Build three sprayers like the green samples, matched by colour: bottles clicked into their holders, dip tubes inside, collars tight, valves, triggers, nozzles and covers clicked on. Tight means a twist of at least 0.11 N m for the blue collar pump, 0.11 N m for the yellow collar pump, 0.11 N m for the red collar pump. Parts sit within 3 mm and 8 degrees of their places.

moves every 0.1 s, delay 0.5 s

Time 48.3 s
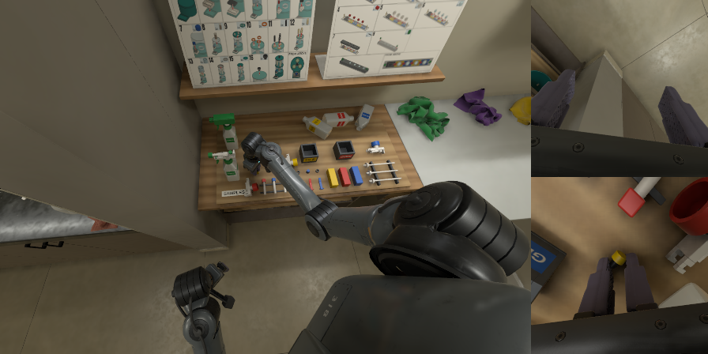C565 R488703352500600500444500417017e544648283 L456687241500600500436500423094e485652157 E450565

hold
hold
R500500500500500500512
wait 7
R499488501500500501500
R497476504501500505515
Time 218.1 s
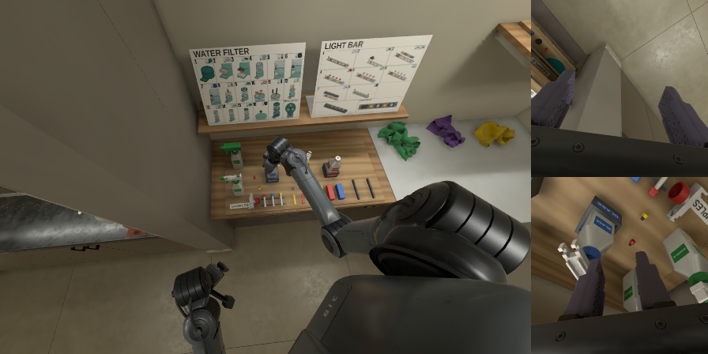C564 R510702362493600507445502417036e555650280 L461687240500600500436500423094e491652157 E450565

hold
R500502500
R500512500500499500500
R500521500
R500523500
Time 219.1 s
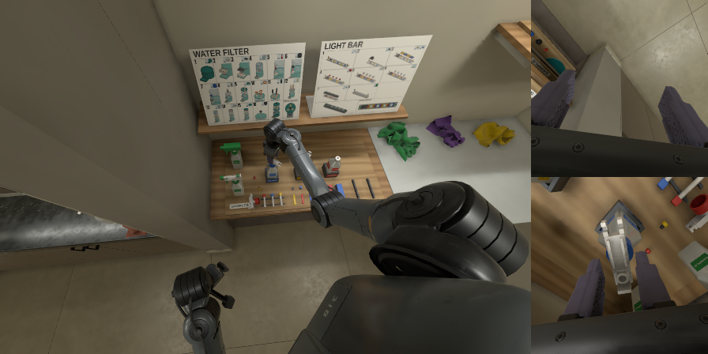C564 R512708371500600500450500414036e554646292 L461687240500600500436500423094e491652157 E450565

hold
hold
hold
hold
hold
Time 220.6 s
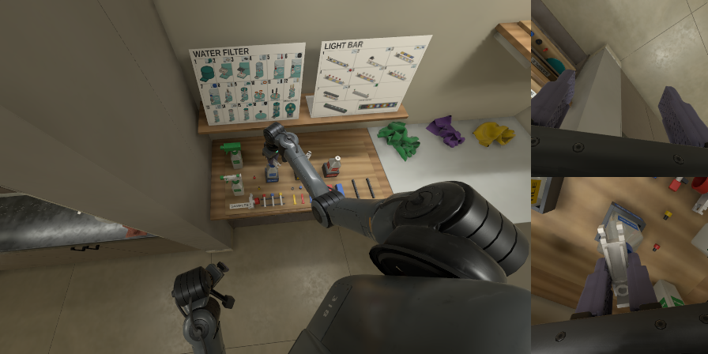C564 R512710371500600500419500442021e554646291 L461687240500600500436500423094e491652157 E450565

R500501501500547500500
R500501501501547500500
R500501501501548500500
R500501501500548500500
R500501501500544500515
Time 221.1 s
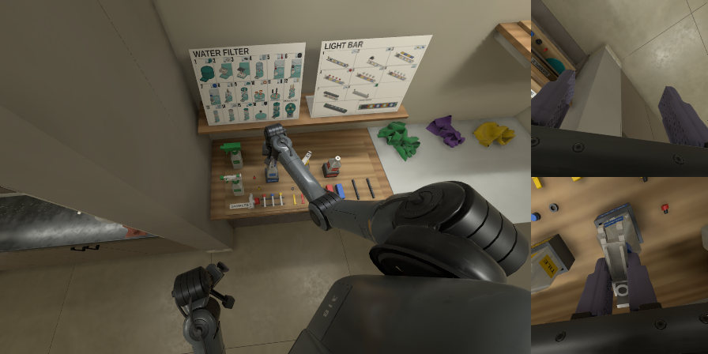C564 R512711371500600500404500528021e551646290 L461687240500600500436500423094e491652157 E450565

R501500500501528500500
hold
R501500501500502500500
hold
hold
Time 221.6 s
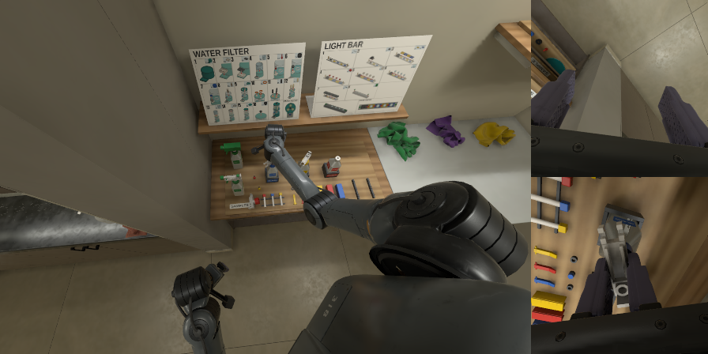C564 R512711371500600500460500592021e547644291 L461687240500600500436500423094e491652157 E450565

R499499500500498500500
R499490500500492500500
R500481500500485500500
R501481500500482500500
R500486499500479500500
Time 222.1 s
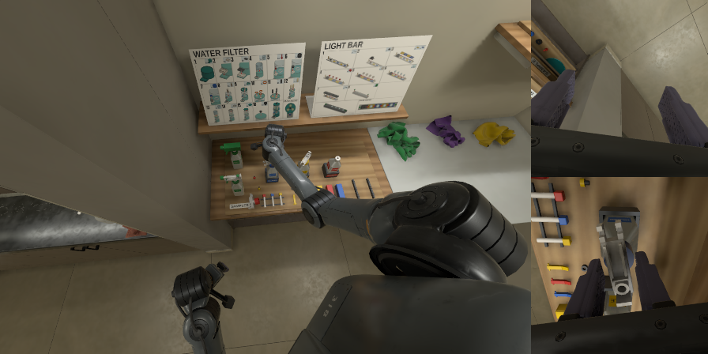C564 R512711371500600500469500595036e546644292 L461687240500600500436500423094e491652157 E450565

R500493500500466500500
R500498500500452500500
R500500500500446500500
R500500500500446500500
R500500500500446500500
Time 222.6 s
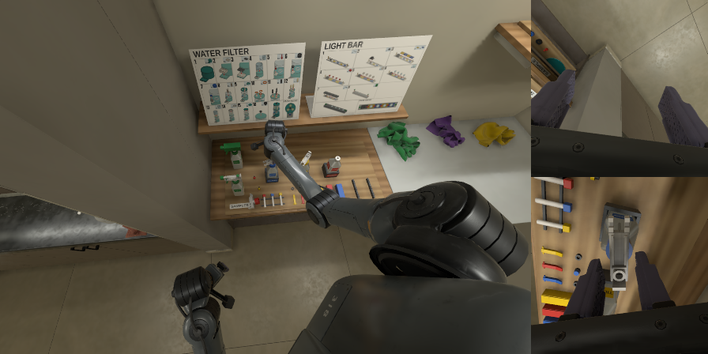C564 R512703371500600500444500583036e551645292 L461687240500600500436500423094e491652157 E450565

R500500500500445500500
R500500500500445500500
R500500500500446500500
R500501500500446500500
R500500500500446500500
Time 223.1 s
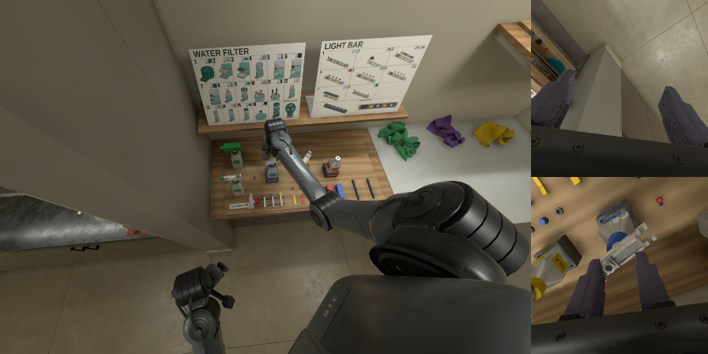C564 R512703371500600500400500499036e553646290 L461687240500600500436500423094e491652157 E450565

R500500500500446500500
R500500500500448500500
R500503500500461500500
R500506500500474500500
R500512500499480500500
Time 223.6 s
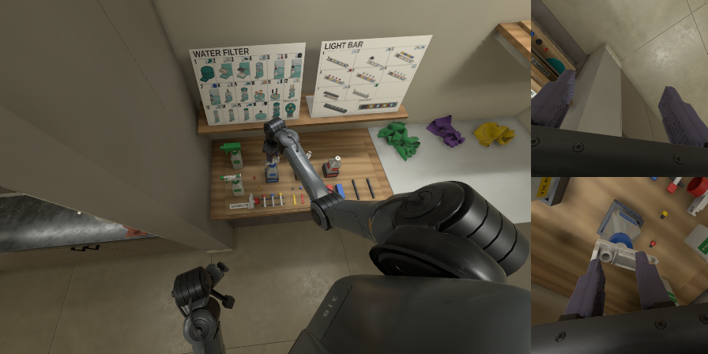C564 R512703371500600500450500413036e553646291 L461687240500600500436500423094e491652157 E450565

R500516500499483500500
R500515500500486500500
R500511500500490500500
R500506500500495500500
hold
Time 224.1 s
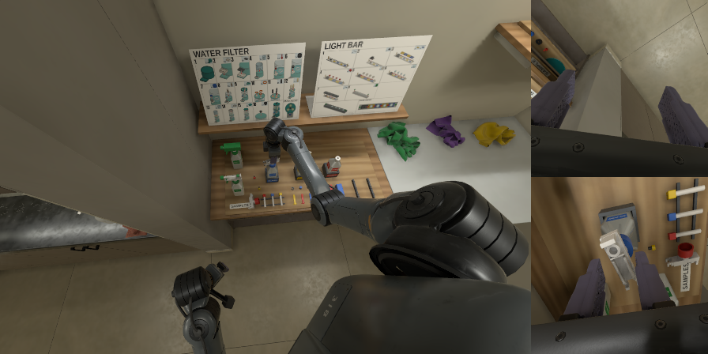C564 R512706371500600500517500401036e553645294 L461687240500600500436500423094e491652157 E450565

hold
R500500500500500500479
hold
hold
hold
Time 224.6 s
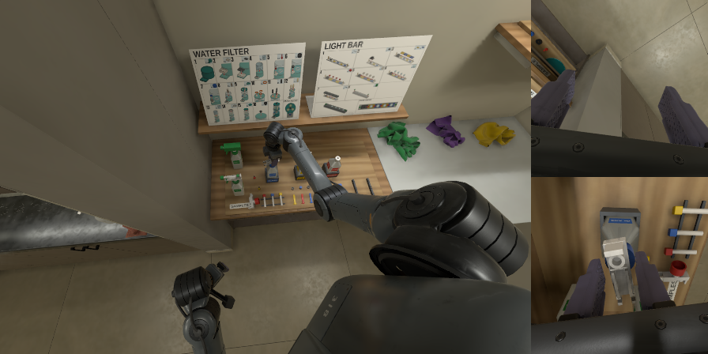C564 R512711371500600500532500405036e555644296 L461687240500600500436500423094e491652157 E450565

hold
hold
R500500500500501500491
hold
R500500500500500500500
hold
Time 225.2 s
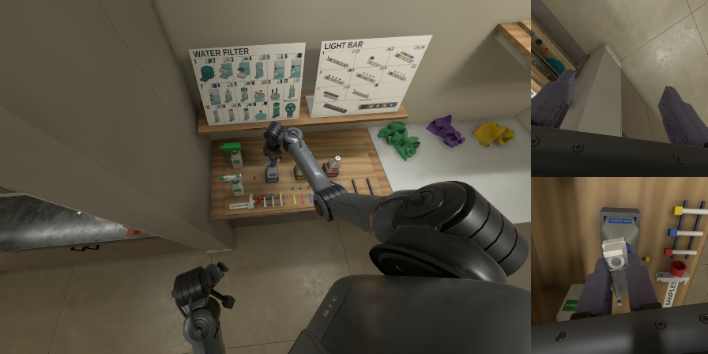C564 R512711371500600500532500405021e555644296 L461687240500600500436500423094e491652157 E450565

hold
R500502500500508500500
R500503500500517500500
R500503500500531500500
R500503500500543500500
R500503500500549500500
R500503500500550500500
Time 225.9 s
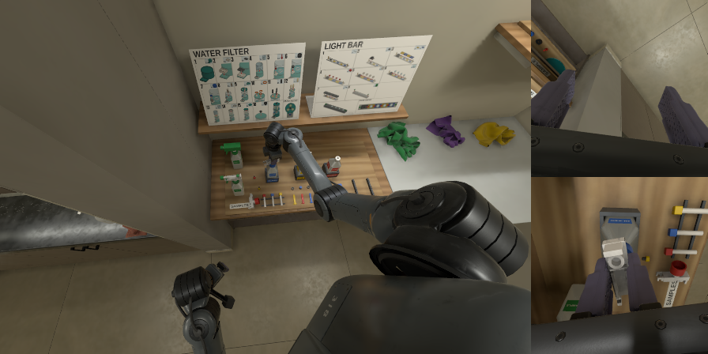C564 R512711371500600500527500404021e555644296 L461687240500600500436500423094e491652157 E450565

R500503500500550500500
R500502501501550500500
R500502501501551500500
R500502501500550500500
R500502501500550500500
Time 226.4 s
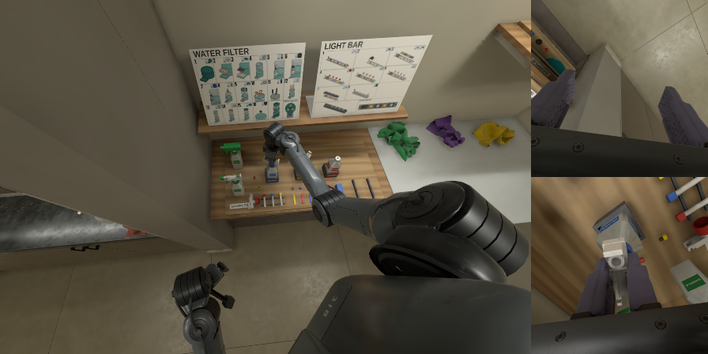C564 R512711371500600500453500412021e554646292 L461687240500600500436500423094e491652157 E450565

R500502501501550500500
R500502501501550500500
R500502501500550500500
R500502501500550500500
R501501501500550500500
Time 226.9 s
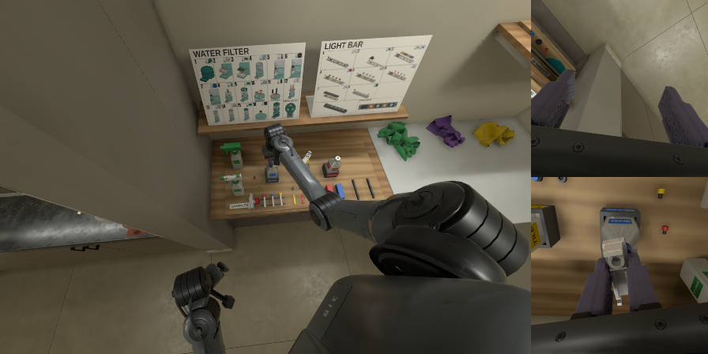C564 R512711370500600500401500486021e552646290 L461687240500600500436500423094e491652157 E450565

R501501501500550500500
R501501501500547500515
R501501501500530500500
hold
hold
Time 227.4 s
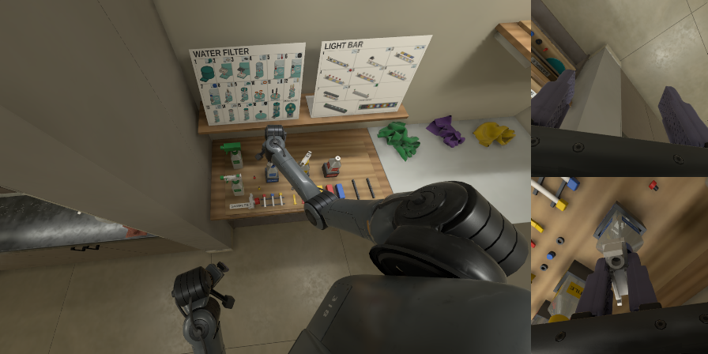C564 R512711371500600500430500571021e547645291 L461687240500600500436500423094e491652157 E450565

hold
R499500500
R499498500500499500500
R500490500500492500500
R500482500500485500500
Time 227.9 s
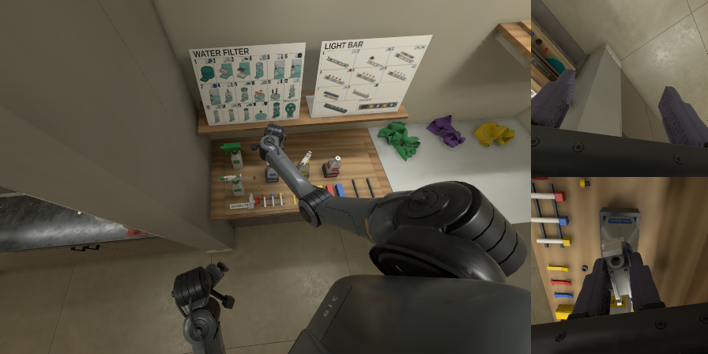C564 R512711371500600500468500595036e544643292 L461687240500600500436500423094e491652157 E450565

R501481500500482500500
R500486499500479500500
R500492500500466500500
R500498500500452500500
R500500500500447500500
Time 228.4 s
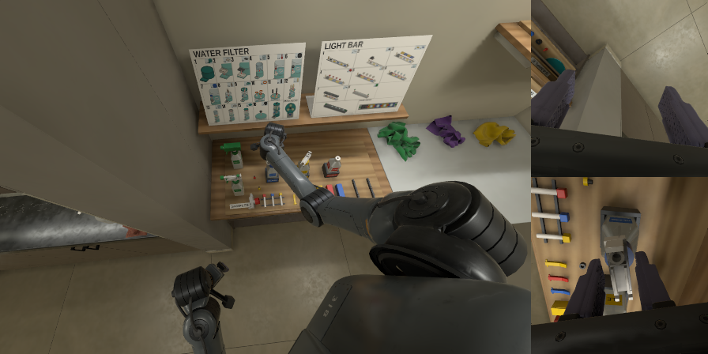C564 R512707371500600500457500590036e546644293 L461687240500600500436500423094e491652157 E450565

R500500500500446500500
R500500500500446500500
R500500500500445500500
R500500500500445500500
R500500500500446500500
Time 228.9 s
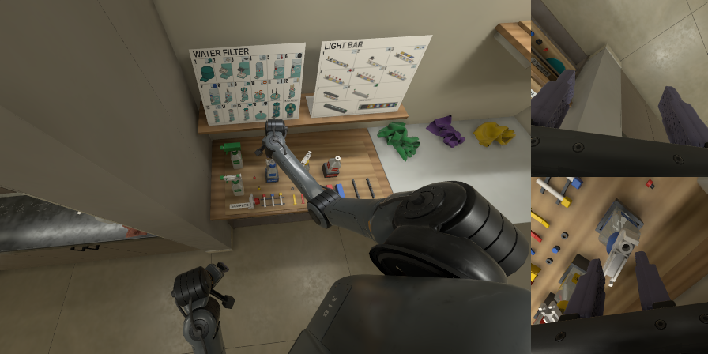C564 R512703371500600500408500540036e551646291 L461687240500600500436500423094e491652157 E450565

R500501500500446500500
R500501500500446500500
R500500500500446500500
R500500500500448500500
R500502501499461500500
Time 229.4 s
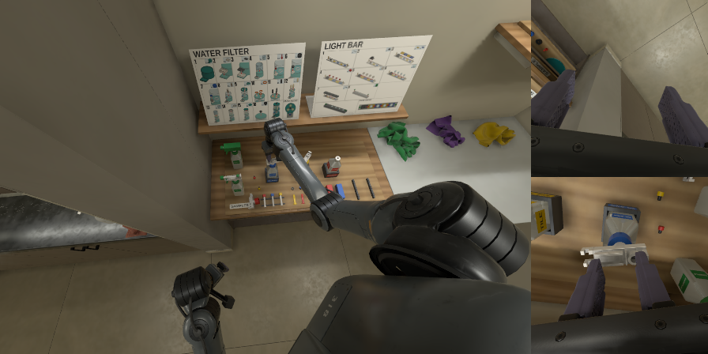C564 R512703371500600500419500441036e553647290 L461687240500600500436500423094e491652157 E450565

R500506500499474500500
R500511500500480500500
R500516499500483500500
R500515500500486500500
R500512501500490500500
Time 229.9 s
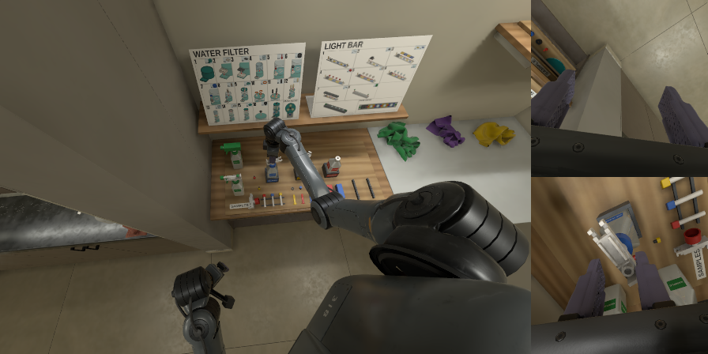C564 R512704371500600500501500400036e553646292 L461687240500600500436500423094e491652157 E450565

R500507500500495500500
hold
hold
R500500500500500500479
hold
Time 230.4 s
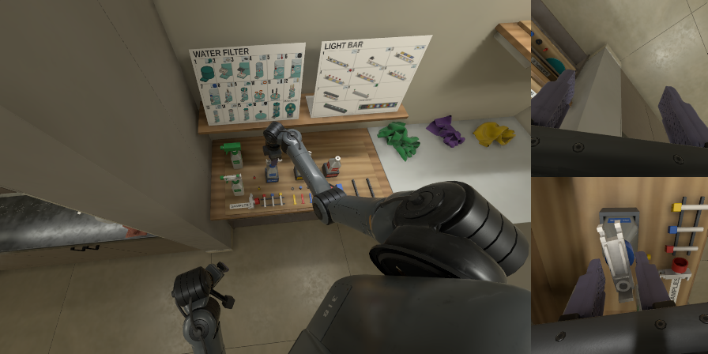C564 R512711371500600500531500405036e555645295 L461687240500600500436500423094e491652157 E450565

hold
hold
hold
hold
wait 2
R500501500500508500491
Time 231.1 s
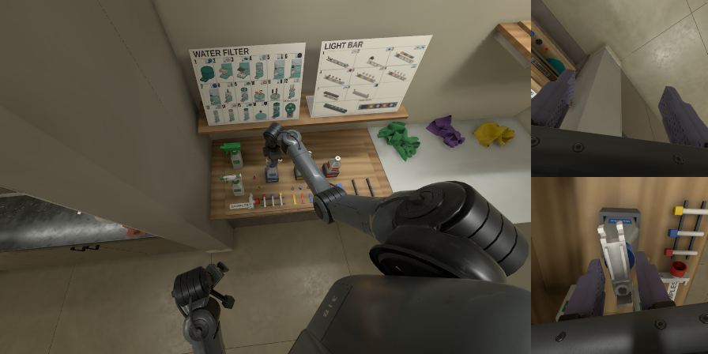C564 R512711371500600500532500405023e555645295 L461687240500600500436500423094e491652157 E450565

R500501500500518500500
R500502500500532500500
R500502500500544500500
R500502500501549500500
R500501500501550500500
R500501501500551500500
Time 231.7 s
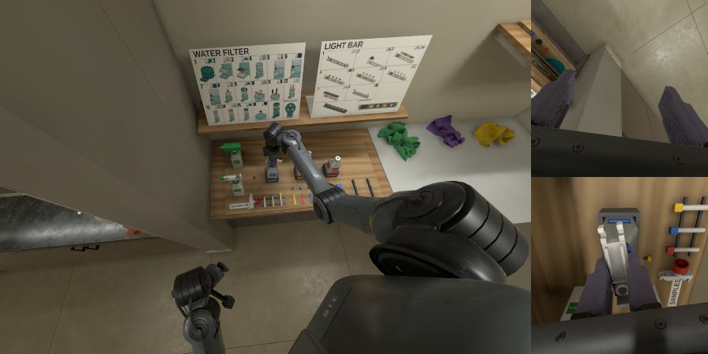C564 R512711371500600500520500402021e555645294 L461687240500600500436500423094e491652157 E450565

R500501501500551500500
R500501500501551500500
R500501501501550500500
R500501501500550500500
R500501501501548500500
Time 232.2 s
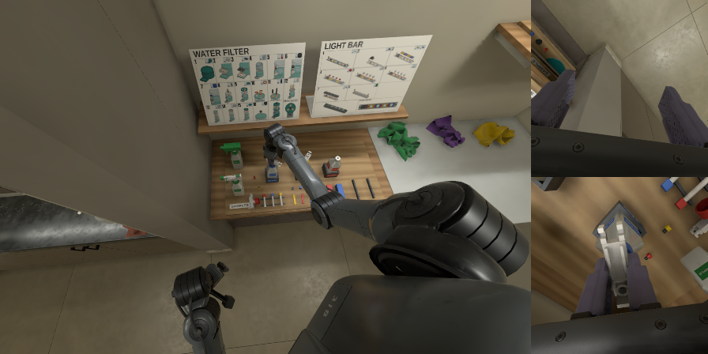C564 R512711371500600499436500423021e553646291 L461687240500600500436500423094e491652157 E450565

R500501501501536500500
R500500501500523500500
R500500501501517500500
R500500501501515500500
R500500501500510500500
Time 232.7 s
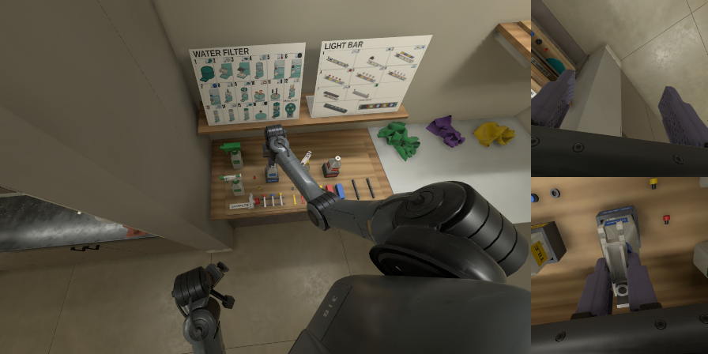C564 R512712371500600500400500507021e550646290 L461687240500600500436500423094e491652157 E450565

hold
hold
R501500501501504500500
R501500501501506500500
R500500501500505500500
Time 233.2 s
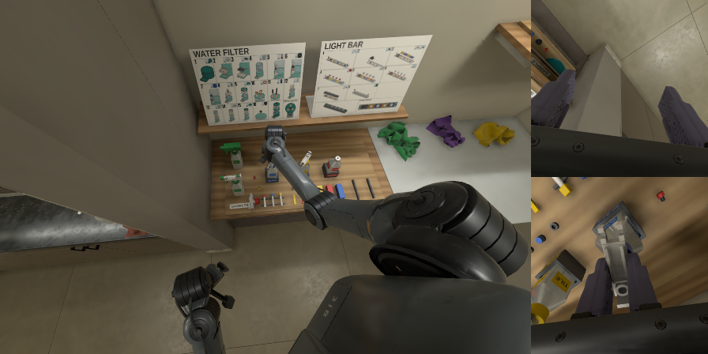C564 R512712371500600500408500538021e548645291 L461687240500600500436500423094e491652157 E450565

hold
hold
R500500500500502500515
hold
hold
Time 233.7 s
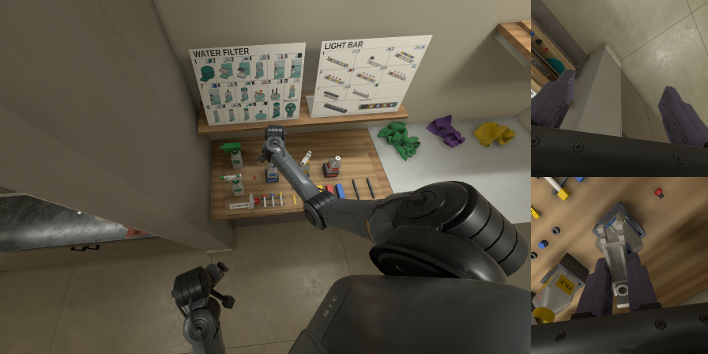C564 R512712371500600500410500543021e548645291 L461687240500600500436500423094e491652157 E450565

hold
hold
R500500500
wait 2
R500487500
R499476499501498499513
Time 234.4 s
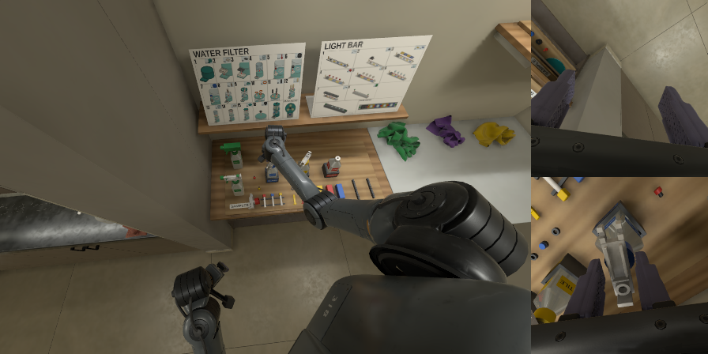C564 R512712371500600500410500544036e547645291 L461687240500600500436500423094e491652157 E450565

R496478492502487498500
R492486482503473497500
R489494472504462496500
R487498468505456494500
R486502466504454492500
R486505466503454491500
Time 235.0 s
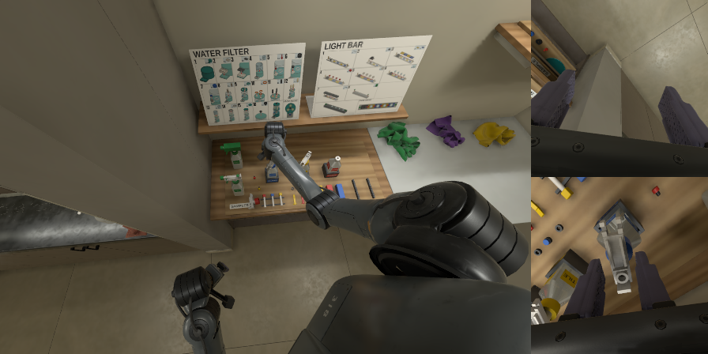C564 R511704369501600502407500537036e552646290 L461687240500600500436500423094e491652157 E450565

R485508466502454490500
R486511467502454489500
R486516469501455488500
R485520471500455487500
R484524475499455486500
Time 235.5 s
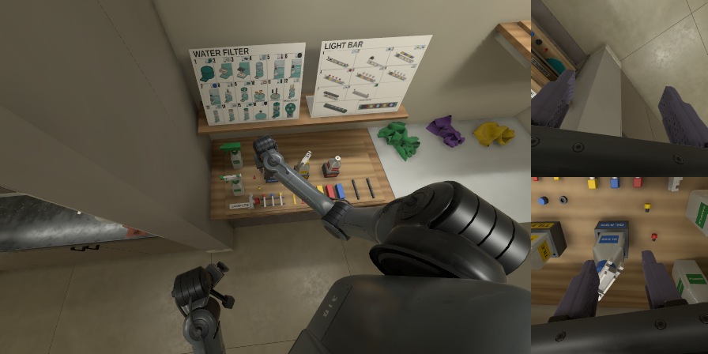C564 R504703352508599513410513458049e565650283 L461687240500600500436500423094e491652157 E450565

R485527479499457485500
R487526486499465487500
R491522491499474490500
R495512496499486495500
R498504499
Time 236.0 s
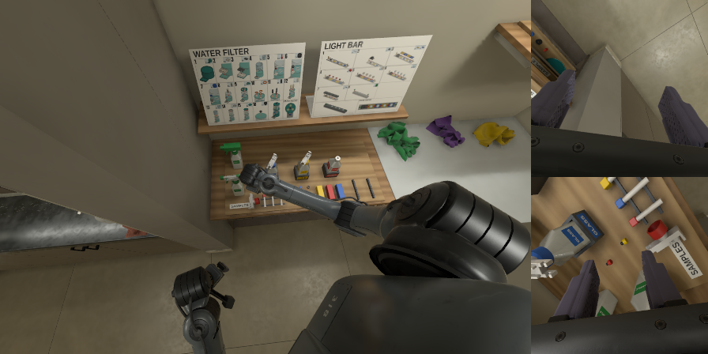C564 R496713335515595526480528406049e571648287 L461687240500600500436500423094e491652157 E450565

hold
R500500500500500500500
hold
hold
R500504500e500505499 L500505500e500505500
